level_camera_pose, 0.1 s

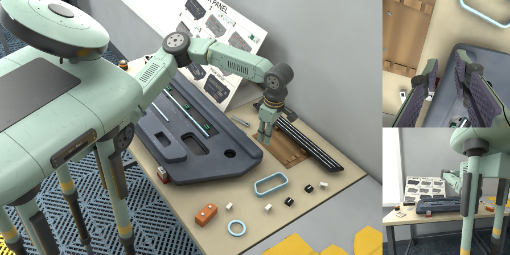R 259 958 961, -1 100 0, -61 -1 -79, 24. Base. Camera 1903, 0 69 72, 100 0 0
R565739490499600500439499421024 B500500500

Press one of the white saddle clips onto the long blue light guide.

R578740482500600500447499415024
